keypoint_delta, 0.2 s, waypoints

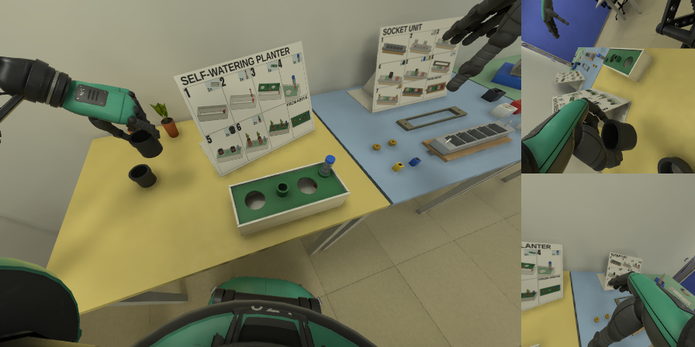R 305 115 309, -15 94 31, 35 -24 91, 96, tips 15 -12 123, 21 106 124, 4 106 125, -13 107 122, -28 104 102. L -285 277 315, -3 95 32, -100 -1 -7, 35, tips 15 -10 124, 14 -77 125, 6 -44 63, -10 -42 56, -22 -42 51. Base. Head 5 46. Camera 469, -1 81 59, 100 1 0

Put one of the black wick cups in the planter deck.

R500500500t500500500 L547496493522501504492500497t501479497i503521496m500500500r500500500l500500500 B500500500
